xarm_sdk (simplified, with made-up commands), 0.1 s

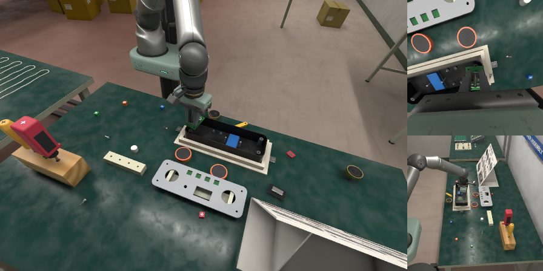R 459 399 92, -1 0 -100, -18 -98 0, 17. Base. Camera 888 567 550, -63 -18 -76, -34 94 6
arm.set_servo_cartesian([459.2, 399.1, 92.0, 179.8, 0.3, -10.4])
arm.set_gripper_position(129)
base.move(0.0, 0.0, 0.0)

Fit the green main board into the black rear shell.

arm.set_servo_cartesian([455.5, 452.6, 84.0, 180.1, -0.1, -4.4])
arm.set_gripper_position(0)
